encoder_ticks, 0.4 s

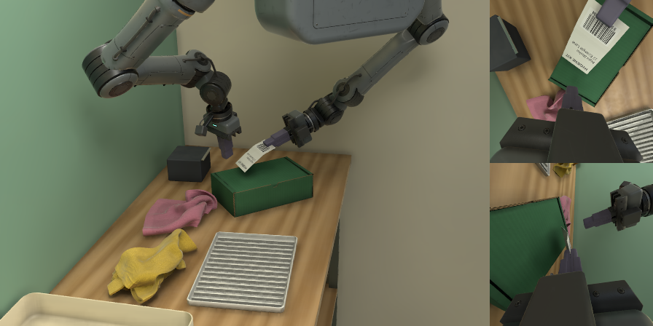R joints 40 41 -96 79 -4 32 -55, 396 -58 151, 10 93 -35, 4 35 94, 0. L joints 39 35 -75 103 -58 -44 61, 381 83 159, 19 -20 -96, -94 -32 -12, 0. Torso joints 713. Base. Camera -1026 727 778, 83 -41 -39, -46 -89 -3
2501,2519,957,2950,2005,2416,1424,0,2489,2450,1190,3216,1390,1548,2741,0,713,0,0,2048

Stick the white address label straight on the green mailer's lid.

2513,2532,929,2955,1984,2460,1390,0,2489,2449,1190,3216,1390,1547,2741,0,713,0,0,2048
